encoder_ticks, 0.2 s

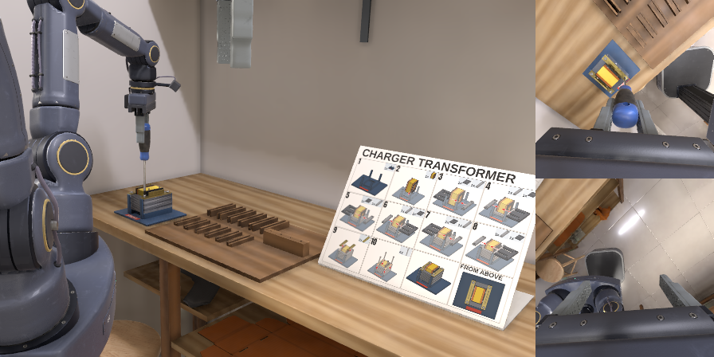R joints -92 14 -98 69 -6 111 -9, 346 -279 481, 0 0 -100, 0 -100 0, 110. L joints 42 0 -16 93 -13 70 -68, 220 563 241, -3 1 -100, -23 -97 0, 31. Torso joints 526. Base. Camera 260 -889 493, 20 95 -25, 98 -20 3
998,2208,928,2832,1975,3311,1951,110,2527,2052,1868,3112,1899,2842,1273,31,526,0,0,2048

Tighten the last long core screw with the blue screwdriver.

999,2208,929,2831,1975,3311,1951,110,2524,2048,1867,3121,1892,2830,932,22,526,0,0,2048
